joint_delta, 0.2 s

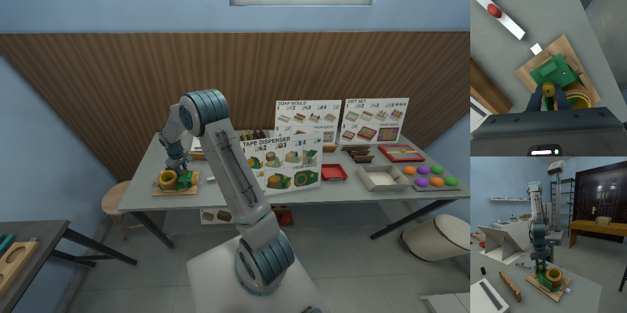R joints -7 40 12 97 -12 44 -12, 582 146 87, 1 0 -100, -60 80 -1, 25. Torso joints 519. Base. Head -25 46. Camera -3 117 731, 63 -30 -72, -42 -91 0

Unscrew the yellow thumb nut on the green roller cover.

R551510570498437516266475 B500500500 E499500
